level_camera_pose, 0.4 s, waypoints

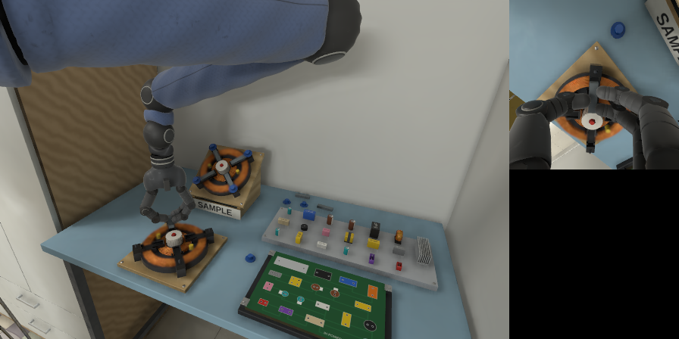R -239 507 703, 0 100 -2, 93 0 37, 7, tips 0 -17 159, 15 13 161, -15 13 161. Base. Camera 583, 1 44 90, 100 -1 0
R440627426500600498593500537007t500500500i500500500m500500500 B500500500

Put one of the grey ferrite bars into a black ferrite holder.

R440629426500600499593500537000t500506497i500496497m500496497
